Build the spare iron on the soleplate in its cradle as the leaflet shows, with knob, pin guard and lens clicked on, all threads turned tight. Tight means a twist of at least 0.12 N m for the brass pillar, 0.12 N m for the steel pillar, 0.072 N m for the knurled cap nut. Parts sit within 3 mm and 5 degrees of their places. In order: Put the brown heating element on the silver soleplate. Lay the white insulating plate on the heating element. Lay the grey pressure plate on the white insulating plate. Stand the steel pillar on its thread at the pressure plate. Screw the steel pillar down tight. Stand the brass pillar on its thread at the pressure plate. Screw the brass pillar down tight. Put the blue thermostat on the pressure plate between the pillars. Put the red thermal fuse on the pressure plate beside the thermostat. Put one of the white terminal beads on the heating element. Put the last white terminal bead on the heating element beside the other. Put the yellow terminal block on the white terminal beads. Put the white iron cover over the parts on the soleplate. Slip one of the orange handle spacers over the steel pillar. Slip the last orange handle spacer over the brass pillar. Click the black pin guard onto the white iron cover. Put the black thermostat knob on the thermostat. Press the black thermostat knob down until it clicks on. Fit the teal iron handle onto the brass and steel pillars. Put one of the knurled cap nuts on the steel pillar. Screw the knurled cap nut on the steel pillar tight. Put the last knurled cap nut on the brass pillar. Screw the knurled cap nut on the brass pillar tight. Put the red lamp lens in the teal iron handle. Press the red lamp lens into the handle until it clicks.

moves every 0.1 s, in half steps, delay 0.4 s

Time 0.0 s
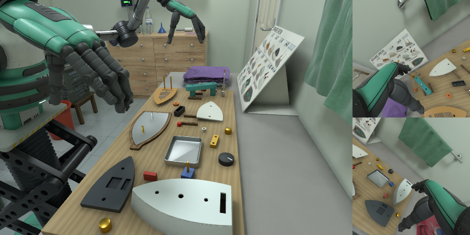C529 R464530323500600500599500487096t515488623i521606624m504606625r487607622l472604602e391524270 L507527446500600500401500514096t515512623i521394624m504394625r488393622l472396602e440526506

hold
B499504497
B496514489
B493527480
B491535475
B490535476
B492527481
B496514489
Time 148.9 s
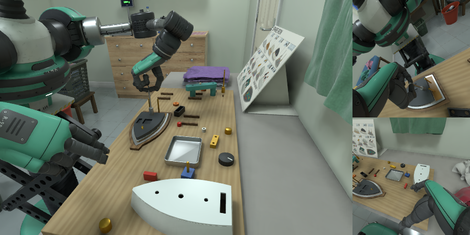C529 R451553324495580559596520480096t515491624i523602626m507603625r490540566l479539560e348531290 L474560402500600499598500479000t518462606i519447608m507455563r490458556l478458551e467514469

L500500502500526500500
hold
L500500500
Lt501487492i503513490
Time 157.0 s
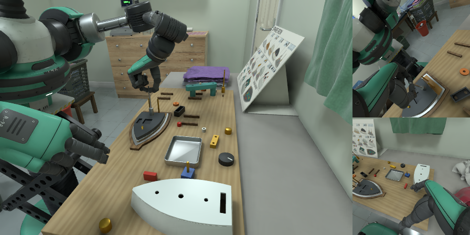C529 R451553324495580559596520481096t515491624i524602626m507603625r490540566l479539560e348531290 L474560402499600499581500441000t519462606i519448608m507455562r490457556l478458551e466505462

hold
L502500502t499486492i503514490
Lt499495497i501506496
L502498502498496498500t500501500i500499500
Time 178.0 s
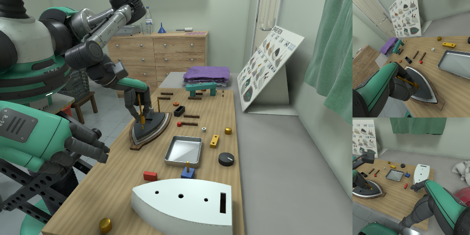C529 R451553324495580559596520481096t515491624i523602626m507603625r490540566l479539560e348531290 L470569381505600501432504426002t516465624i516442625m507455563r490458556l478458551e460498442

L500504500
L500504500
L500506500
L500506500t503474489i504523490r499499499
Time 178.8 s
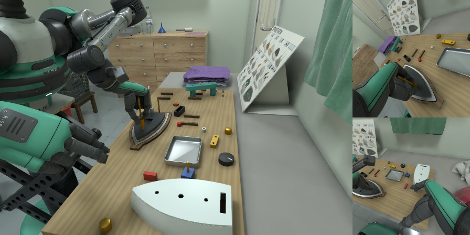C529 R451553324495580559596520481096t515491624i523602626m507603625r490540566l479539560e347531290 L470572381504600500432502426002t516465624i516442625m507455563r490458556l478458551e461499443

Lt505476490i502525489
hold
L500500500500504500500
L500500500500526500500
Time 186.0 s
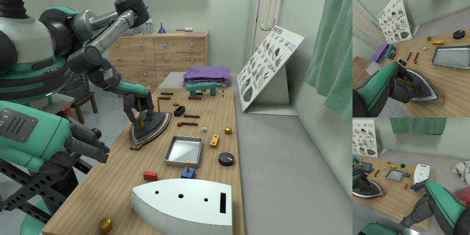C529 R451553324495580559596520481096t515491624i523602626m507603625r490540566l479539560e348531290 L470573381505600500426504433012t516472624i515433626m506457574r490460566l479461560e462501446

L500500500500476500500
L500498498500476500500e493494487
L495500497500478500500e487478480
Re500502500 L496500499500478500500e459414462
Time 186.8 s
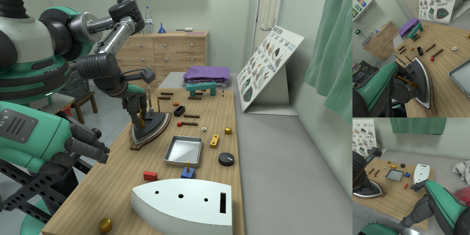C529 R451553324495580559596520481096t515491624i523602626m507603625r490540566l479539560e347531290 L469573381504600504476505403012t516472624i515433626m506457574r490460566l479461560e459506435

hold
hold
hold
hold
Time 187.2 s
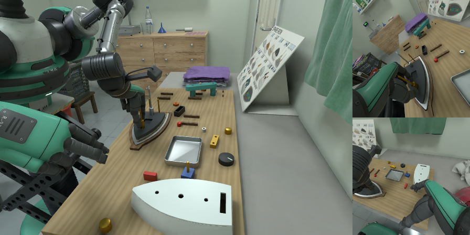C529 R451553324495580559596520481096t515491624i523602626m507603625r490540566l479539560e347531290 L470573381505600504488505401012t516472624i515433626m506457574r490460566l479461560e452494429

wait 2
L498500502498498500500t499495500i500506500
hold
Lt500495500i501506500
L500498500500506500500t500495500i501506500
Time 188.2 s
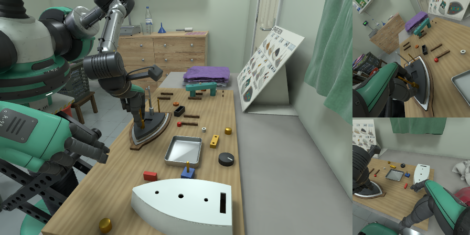C529 R451553324495580559596520481096t515491624i524602626m507603625r490540566l479539560e347531290 L470573381504600504488504401005t515468625i516439626m506457574r490460566l479461560e453494430

L502496500500614498500t503475490i505524489l501500497
L502496498500616498500m500500497r500500497
L502496498500614500500i503524489m500500497r500500497l501499497
L500496498498614500500m500500497e506472601
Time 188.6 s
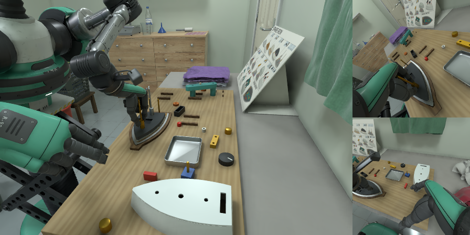C529 R451553324495580560596520480096t515491624i524602626m507603625r490540566l479539560e347531290 L470573382505600502444504417002t515466624i516442625m506456573r490460566l479461559e458497437

L500496498498616500500m500500497r500500497
L498496498500616500500m500500497r500499497l500500498e499498613
L497496497500612500500e495508604
L497496497498608500500m500500497r500499497l500500498e488506585
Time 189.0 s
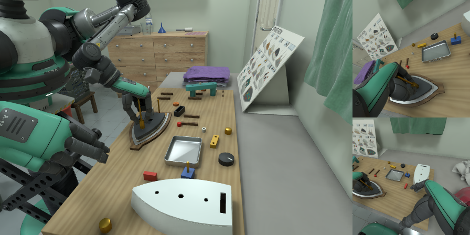C529 R451553324495580560596520481096t515491624i524602626m507603625r490540566l479539560e348531290 L470573382504600498401504487001t514465624i516442625m506456570r490460562l479460555e463496454

L495496497498592500500
L496496499498572502500
L496496499498562502500t506478491m500499498r500499498l500499499
L495496497498560502500
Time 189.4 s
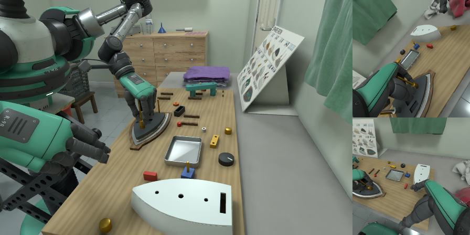C529 R451553324495580560596520481096t515491624i523602626m507603625r490540566l479539560e347531290 L470573381501600496425503566001t513464624i516441625m506456567r490459559l479460553e462495477

L495496497498560502500e513558513
L495496497498562502500e520596516
L496496499500562502500e518606506
L496498499503572503500e516602482
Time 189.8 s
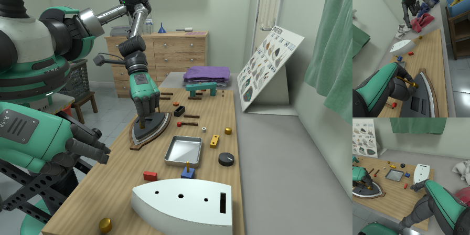C529 R451553324495580560596520480096t515491624i523602626m507603625r490540566l479539560e347531290 L470573381499600496470504595001t513464623i516441625m506455564r490458557l478459552e461495486

L494498501503590503500
L494498499501606504500
L494498499501614504500
L494498499501616504500e507512384
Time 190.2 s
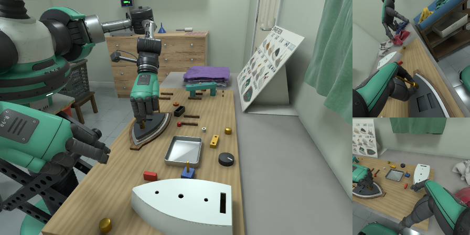C529 R451553324495580559596520480096t515491624i523602626m507603625r490540566l479539560e347531290 L471573381498600496510504599001t514465624i516442625m506455563r490458556l478459551e464512488

L494498501500616502500e499492377
L494498501502616500500e489484377
L495498503502616500500
L495498503502616502500t506477491m500500499r499499500l500499500e474478395
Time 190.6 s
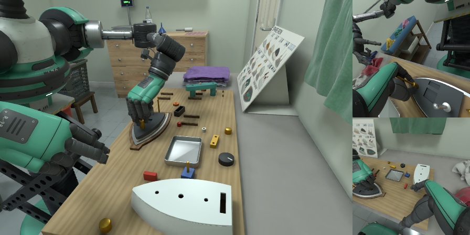C529 R451553324495580559596520480096t515491624i523602626m507603625r490540566l479539560e347531290 L470573380496600500581503559001t514465624i516442625m506455563r490458556l478459551e467525473

L497498503502616500500e470454410
L497498503502616498500e469434425
L499498504502616498500e470430449
L501498504502598500500
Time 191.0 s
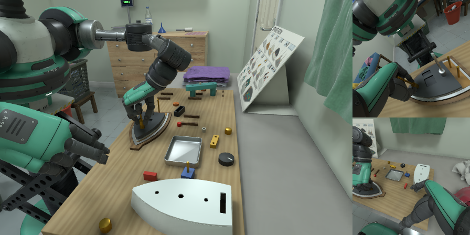C529 R451553324495580559596520481096t515491624i523602626m507603625r490540566l479539560e347531290 L470573380497600503597504477002t514465624i516442625m506455563r490458556l478459551e465523449

L500498502502554500500
hold
L502498502
hold
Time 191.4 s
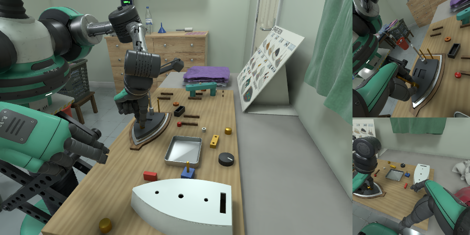C529 R451553324495580560596520481096t515491624i523602626m507603625r490540566l479539560e347531290 L469573381502600505547504412002t516465624i516442625m506455563r489457556l478458551e459511433

Lt502485495i502514494
L502496502t500498499i500503499
L502496502500490500500t500501500i500499500e498494500
L502498502500464500500t501501500i500499500
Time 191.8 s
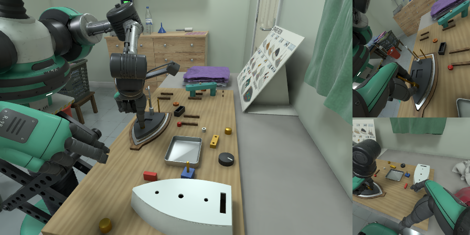C529 R451553324495580559596520481096t515491624i523602626m507603625r490540566l479539560e348531290 L469573381502600505534504406002t516465624i516442625m506455563r489457556l478458551e458509432

L502498500500436500500t501501500i500498500
L502500500498408500500t501502500i500498500e523552530
L502502500498390500500t500505500i499494500m500501503r500501502l500501502
L502502502500384502500m500501504r501503504
L502498502500384502500t500503500m500501508r500502506l501502505e530514588
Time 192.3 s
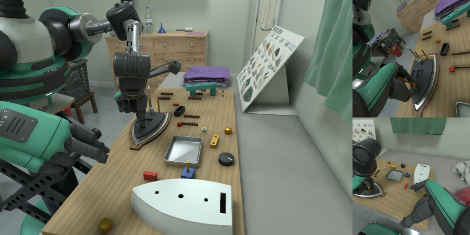C529 R451553324495580560596520481096t515491624i524602626m507603625r490540566l479539560e347531290 L470573381502600506544504410005t515468624i516440626m506455563r489457556l478458551e458509432

L500498500500382500500r500501504l501501503
L500498500500382500500m500500504r500500502
L500496502498382500500m500500502r500500502l501501503e510496627
L500496502498384500500m500500502
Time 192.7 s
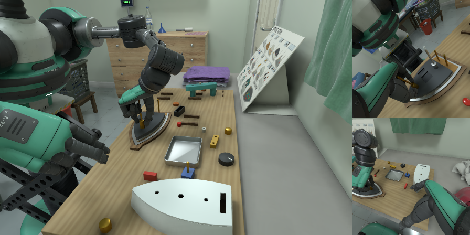C529 R451553324495580559596520481096t515491624i524602626m507603625r490540566l479539560e348531290 L470573381498600505593504464011t515472624i515436625m506456565r490459558l478459553e463518442

L500496502498384500500m500500502r500500502e489470615
L498498500496388501500m500500502r500500502l500500502
L498496500496402499500m500500502r500500502e479444570
L498496500498414500500r500500502
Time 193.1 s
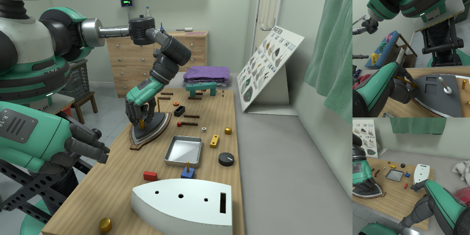C529 R451553324495580560596520481096t515491624i523602626m507603625r490540566l479539560e347531290 L470573381496600503588502547013t515473624i515434626m507456571r490460562l478460556e468519465

L498496498498424500500e479418515
L496498499498434500500
L498498500498440500500
L498498500500444500500e487454487
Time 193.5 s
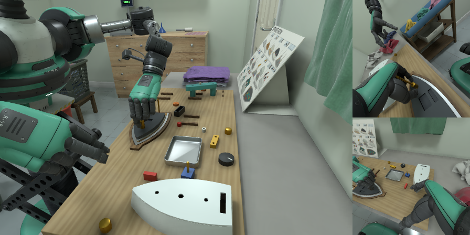C529 R451553324495580560596520481096t515491624i524602626m507603625r490540566l479539560e347531290 L470573381496600498528503596013t515473624i515434626m507457573r490460565l479461559e465510485

L496500501502438500500e505510497
L498500500500424500500e522558499
Re500500500 L502500502500410500500e526562480
L502500502500398500500m499500501
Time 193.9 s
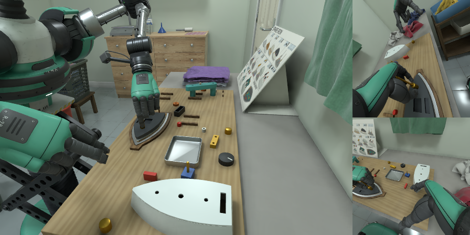C529 R451553324495580560596520481096t515491624i523602626m507603625r490540566l479539560e348531290 L470573381497600496478504597013t515473624i515434626m507457574r490460566l479461559e460493485

L500494498500388498500
L496502499502384498500e511504385
L498500500502384500500e502506381
L498500500502384500500e490500381
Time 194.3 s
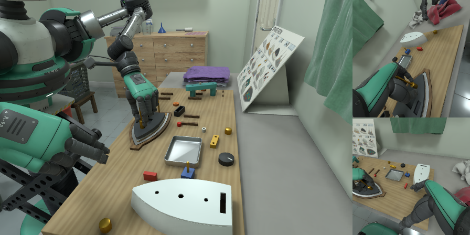C529 R451553324495580559596521480096t515491624i523602626m507603625r490540566l479539560e348532290 L470573382499600496431502572013t515473624i515434626m507457574r490460566l479461559e463500483

L498500500502382502500
L496500499504382501500e478508400
L495502497502386502500e484538420
L497498497502414500500
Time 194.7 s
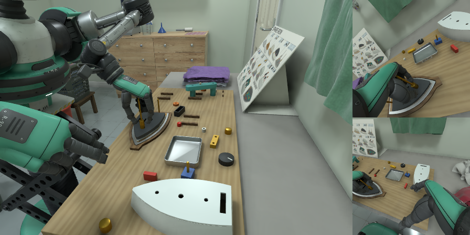C529 R451553324495580559596520481096t515491624i523602626m507603625r490540566l479539560e348531290 L470573381504600496400504497013t515473624i515434626m506457575r490460566l479461559e465502462

L498502502502448502500
L500498502500466502500e494504483
L498500500500470502500
L498500500500472500500e493492485
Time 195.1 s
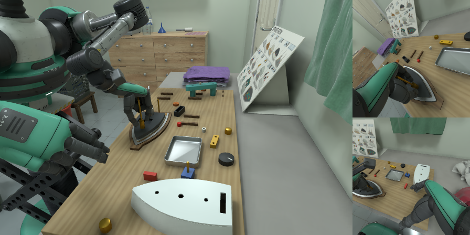C529 R451553324495580559596520481096t515491624i524602626m507603625r490540566l479539560e347531290 L470573381506600500437504423013t515473624i515434626m506457575r490460566l479461559e462505442

L496502499500474500500e486470483
L495500497500474502500e458414460
L500496500500472500500e447408456
L504494499500478498500e464448475
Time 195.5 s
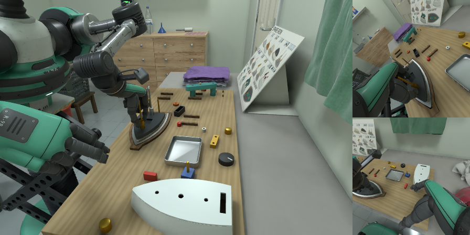C529 R451553324495580559596520481096t515491624i524602626m507603625r490540566l479539560e347531290 L470573381505600503465504407013t515473624i515434626m506457575r490460566l479461559e461509437

hold
hold
hold
hold
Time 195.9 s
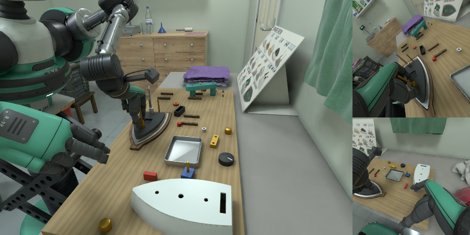C529 R451553324495580559596520481096t515491624i524602626m507603625r490540566l479539560e348531290 L470573381504600504482505402013t515473624i515434626m506457575r490460566l479461559e454496431

hold
Lt500497500i501505500
L500500502t500495500
Li500506500
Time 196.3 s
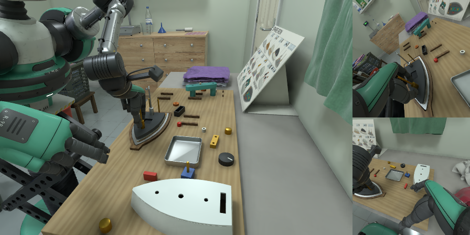C529 R451553324495580559596520480096t515491624i523602626m507603625r490540566l479539560e348532290 L470573381504600504488505401013t515473624i515434626m506457575r490460566l479461559e452494429

Lt499496500i500506500
Lt499496500i500506500
L498500500500504500500t500496500i500501499
L498500502500526500500t500497499i501506498m500500499e511504514
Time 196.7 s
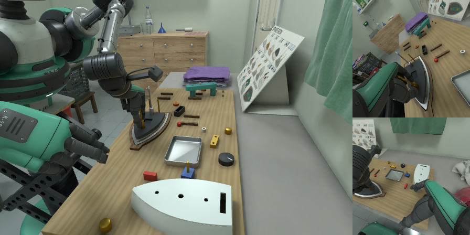C529 R451553324495580559596520481096t515491624i524602626m507603625r490540566l479539560e348532290 L470573381504600504488505401009t515471624i516437626m506457575r490460566l479461559e452494429

L500500502500554500500t501488496i502515495m501500497r500500498l500500498e528516535
L500500502500582502500t502479491i504524490r500500497l501500497e542534558
L500500502498604500500t502475490i505526488m500500497e545534572
L502498500498612498500i505526488m500500497r500500497l501499497
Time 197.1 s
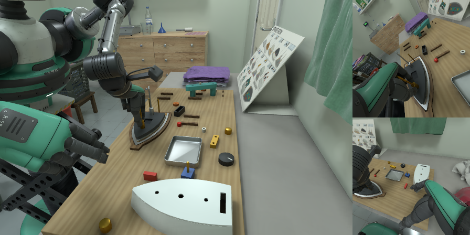C529 R451553324495580559596520481096t515491624i524602626m507603625r490540566l479539560e348532290 L470573381504600504487505401004t515467625i515441626m506457575r490460566l479461559e452494430

L502498498498614498500i502526488m500500497r500500497
L500498498500616500500t504476490m500500497l500500498
L500498498500616500500m500500497r500500497l500500498e509476603
L500498498498614500500
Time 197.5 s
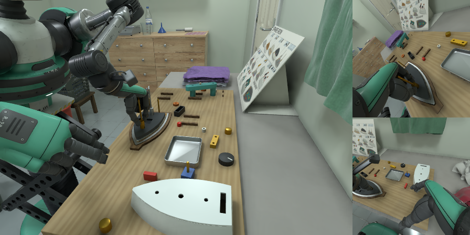C529 R451553324495580560596520481096t515491624i523602626m507603625r490540566l479539560e348531290 L470573382505600502436504423001t515466624i518442626m507456572r490460564l479461557e460499441

L500498498498614500500m500500497r500499497l500499498e498498611
L497498497498614500500
L497496497500610500500m500500497r500499498l500499498e488506585
L497496497498592500500
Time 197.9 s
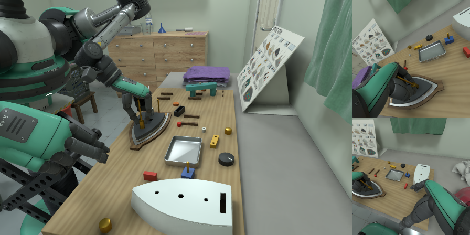C529 R451553324495580560596520481096t515491624i523602626m507603625r490540566l479539560e347531290 L470573382504600497400504498001t514465624i517442626m506456568r490460561l479460554e463495460

L495498497498572502500e490494531
L496498499498562502500t505477491m500499498r500499499l500499499
L496498499498560502500
L495498497498560502500e514562517
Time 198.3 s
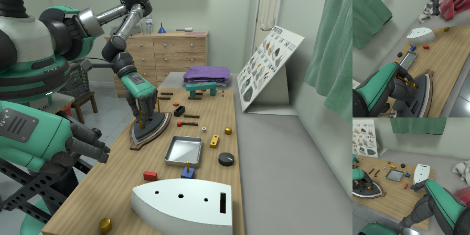C529 R451553324495580559596520481096t515491624i523602626m507603625r490540566l479539560e347531290 L470573381500600496432503573001t514465624i517442626m506456565r490459558l479459552e462495481

L496498499500562502500t507477491r499499499e520596516
L496498501500562502500e519608502
L496500501500572502500e516604482
L496500501503590503500
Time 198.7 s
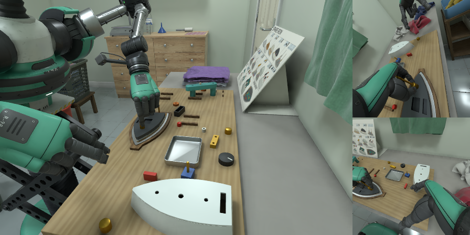C529 R451553324495580560596520480096t515491624i523602626m507603625r490540566l479539560e347531290 L470573381498600496470504595001t513465624i517442626m506456563r490458557l478458551e461496486

L494500501503606503500
L494500499501614504500
L494500501501616504500e509516383
L493500504503616503500e499494377
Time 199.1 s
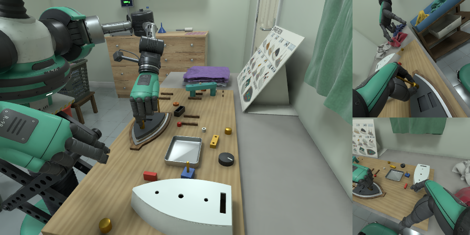C529 R451553324495580559596520480096t515491624i523602626m507603625r490540566l479539560e347531290 L471573381497600497523504597002t515466624i517442626m506455563r490458556l478458551e465517487

L495500503502616502500e489484375
L495500505502618502500
L495500505502618502500e473480395
L497500505502616500500e472458410
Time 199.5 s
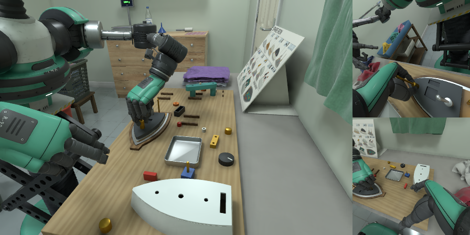C529 R451553324495580559596520480096t515491624i524602626m507603625r490540566l479539560e347531290 L470573380496600500586504550002t517465624i517442626m506455563r490458556l478458551e468525467

L497500505502616500500e470436429
L499500504502616498500e472434447
L501500504502598500500e479452470
L501498504502554500500
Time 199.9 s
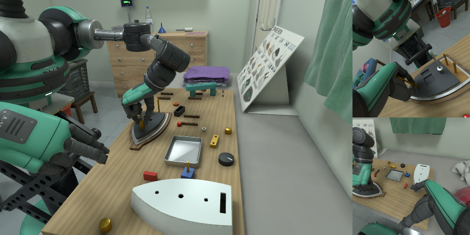C529 R451553324495580559596520481096t515491624i523602626m507603625r490540566l479539560e347531290 L470573380497600503594504467002t516466624i517443626m506455563r490458556l478458551e464521443

hold
L502500502
hold
Lt501485495i502516494
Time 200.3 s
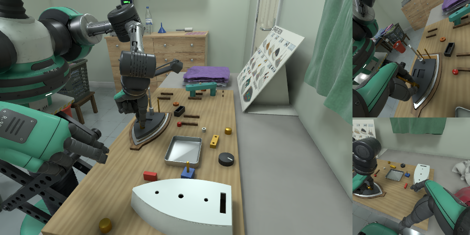C529 R451553324495580560596520481096t515491624i523602626m507603625r490540566l479539560e347531290 L469573381501600505541504409002t517466624i517443626m506455563r490458556l478458551e459509432

L502498502t500497499i500503499
L502498502500488500500t500501500i500499500
L502498500500464500500t501501500i501499500
L502500500500436500500t501502500i500498500
L502502500500410500500t501502500i500498500e519548529
